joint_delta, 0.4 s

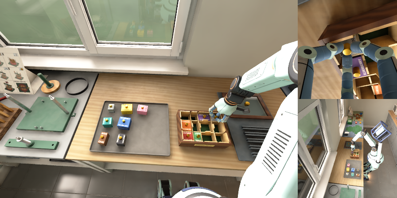R joints 19 28 114 5 31 -154, 405 -146 69, 0 0 -100, -65 76 0, 14, tips 0 -16 145, 13 7 146, -13 7 146. Torso joints 270. Base. Head 3 54. Camera 46 214 709, 58 3 -81, 5 -100 0

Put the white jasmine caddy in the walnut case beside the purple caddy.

R476463505490530534512t500495500i506504500m494503500
